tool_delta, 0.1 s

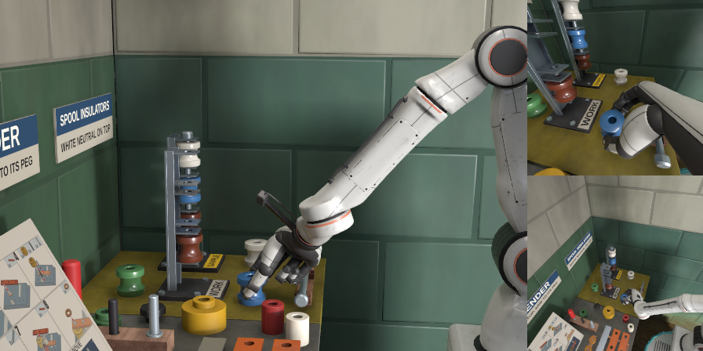R -20 534 1480, -56 82 11, 19 0 98, 48, tips 22 33 176, 33 103 178, 9 102 177, -14 57 92, -30 56 83. Base. Camera 570, 0 20 98, 100 0 0

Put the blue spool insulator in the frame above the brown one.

R500500500500500500483t501519496i499491498m500491498r500500496l501501496 B500500500
